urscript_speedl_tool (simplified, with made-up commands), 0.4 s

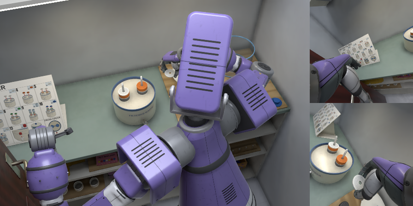R 38 1087 1056, -2 100 1, -78 -2 63, 44, tips 15 16 124, 24 76 125, 7 76 125, -10 42 57. L -409 995 605, 0 100 0, 61 0 -80, 96, tips 15 12 123, 21 -106 124, 4 -106 125, -13 -107 122. Base. Camera 1307, -2 78 63, 100 3 0

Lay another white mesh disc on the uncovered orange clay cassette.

right: speedl(in_tool([0.188, 0.152, -0.086, 0.01, -0.01, -0.22]), a=5)
right: rq_move(176)
right: set_thumb([0.000, 0.000, 0.000])
right: set_index([0.000, 0.000, 0.000])
right: set_middle([0.000, 0.000, 0.000])
right: set_ring([0.000, 0.000, 0.000])
left: speedl(in_tool([0.000, 0.000, 0.000, 0.00, 0.00, 0.00]), a=5)
left: rq_move(0)
left: set_thumb([0.000, 0.000, 0.000])
left: set_index([0.000, 0.000, 0.000])
left: set_middle([0.000, 0.000, 0.000])
left: set_ring([0.000, 0.000, 0.000])
set_base([0.000, 0.000, 0.000])
